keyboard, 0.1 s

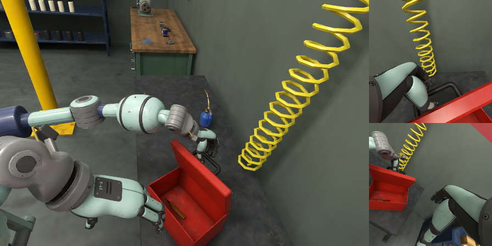R -68 404 197, 0 100 0, 98 0 19, 96, tips 15 -12 123, 21 106 124, 4 106 125, -13 107 122. L 145 589 524, 19 97 -18, -76 3 -64, 31, tips 15 -24 124, 20 -70 125, 4 -69 126, -13 -70 122. Camera 1808, 7 64 76, 99 -10 0

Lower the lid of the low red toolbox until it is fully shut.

L> f2 x1
